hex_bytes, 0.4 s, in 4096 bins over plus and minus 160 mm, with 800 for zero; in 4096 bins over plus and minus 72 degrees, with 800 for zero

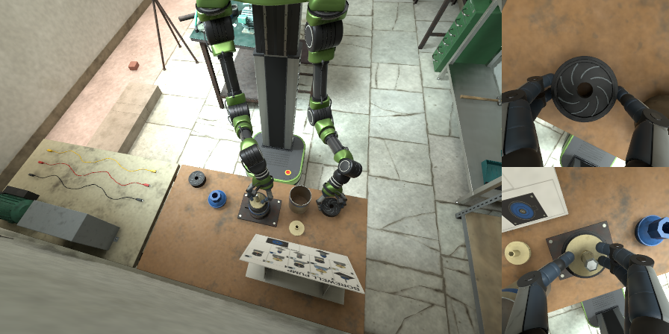R -71 981 373, -26 92 -30, -89 -10 44, 32, tips 0 -25 145, 12 23 146, -12 26 146. L 272 1114 372, 7 93 -37, -98 0 -17, 84, tips 0 51 145, 12 -50 147, -12 -51 146. Base. Camera 1961, -9 87 48, 99 10 0

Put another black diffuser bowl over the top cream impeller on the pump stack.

76E85C702800800800AF58007CE8018008338018008258008878036C580080080076880070A7B98008C17E08008C77E0800800800
